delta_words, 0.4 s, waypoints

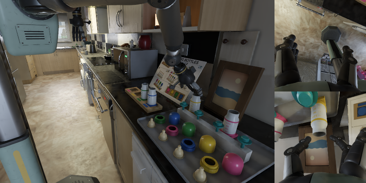R 308 279 701, 63 77 14, -23 1 97, 52, tips 0 -35 145, 23 103 129, 0 34 146, -23 102 129. L -411 31 1102, 0 100 1, 63 1 -77, 126, tips 0 76 145, 23 -74 147, 0 -74 147, -23 -74 147. Base. Camera 1331, 0 37 93, 100 0 0

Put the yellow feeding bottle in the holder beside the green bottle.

R down 23 near 1 tipaway 0 open 1t500500500i500500500m500500500r500500500 L right 0 tipaway 0 B500500500
